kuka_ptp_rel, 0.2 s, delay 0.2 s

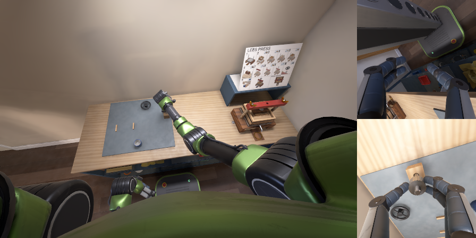R joints -26 30 62 -26 -61 -136, 660 11 924, 0 0 -100, -98 20 0, 28, tips 0 -23 146, 12 23 146, -12 23 146. L joints -2 -53 135 -1 -74 -130, 110 155 917, -32 -47 -82, 60 57 -56, 44, tips 0 31 146, 12 -30 147, -12 -30 147. Torso joints 737. Base. Head -9 60. Camera 98 -9 1726, 49 -7 -87, -15 -99 0

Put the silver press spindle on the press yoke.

R: PTP_REL {A1 0.01, A2 -0.13, A3 0.67, A4 0.12, A5 -0.46, A6 -0.27}
R: GRIP(9.4)
R: SET_thumb({thumb_x 0.0, thumb_y 2.7, thumb_z -1.7})
R: SET_index({index_x 0.0, index_y -3.1, index_z -1.2})
R: SET_middle({middle_x 0.0, middle_y -3.1, middle_z -1.3})
L: PTP_REL {A1 -0.02, A2 -0.07, A3 0.02, A4 0.00, A5 0.08, A6 0.02}
